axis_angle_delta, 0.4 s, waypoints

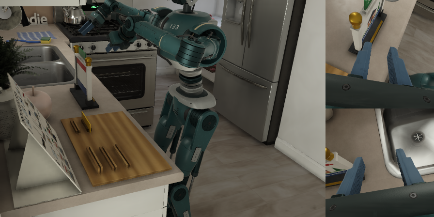R 405 -416 278, 75 -1 -67, -2 -100 0, 50. L 390 11 295, 20 -74 -65, -97 -25 -1, 26. Base. Camera 880 1464 696, -42 -81 -40, -90 44 6

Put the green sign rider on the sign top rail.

done
